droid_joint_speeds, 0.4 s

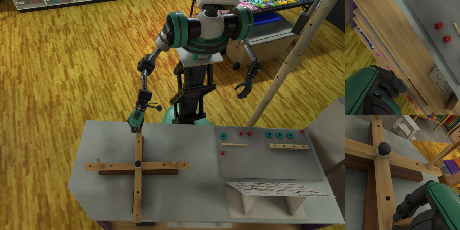R joints -7 32 23 108 15 -81 34, 396 -513 981, -3 4 -100, 70 -71 -4, 5, tips 15 33 125, 23 51 124, 6 56 125, -10 43 56, -22 42 51. L joints -53 25 21 132 65 -56 61, 239 217 946, 12 -90 -41, -59 -40 70, 52, tips 15 -13 124, 21 -80 125, 4 -81 125, -12 -80 121, -27 -83 110. Torso joints 411. Base. Camera 1087 -604 2077, -55 23 -80, 28 96 8

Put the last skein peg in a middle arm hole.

[0.00, 0.00, 0.00, 0.01, 0.00, -0.01, 0.00, 1.00, 0.002, 0.015, -0.004, -0.001, -0.006, -0.004, 0.001, -0.012, -0.006, 0.000, 0.000, 0.000, 0.000, 0.000, 0.000, 0.00, 0.00, 0.00, 0.00, 0.00, 0.00, 0.00, 0.45, 0.000, 0.000, 0.000, 0.000, 0.000, 0.000, 0.000, 0.000, 0.000, 0.000, 0.000, 0.000, 0.000, 0.000, 0.000, 0.000, 0.000, 0.000, 0.000]
